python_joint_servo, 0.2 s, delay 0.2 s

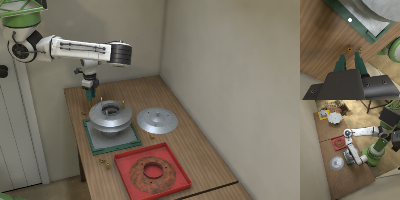R joints 43 90 -122 121 -108 63 -40, 631 58 96, 0 0 -100, -85 -53 0, 27. Torso joints 558. Base. Camera 5 -1141 1044, 54 61 -58, 78 -63 6
arm.servo_j([0.753, 1.565, -2.136, 2.111, -1.888, 1.098, -0.697])
arm.gripper.move(0.027)
torso.move(0.558)
base.move(0.000, 0.000, 0.000)

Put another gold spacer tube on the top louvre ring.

arm.servo_j([0.730, 1.491, -2.196, 2.044, -1.966, 1.066, -0.690])
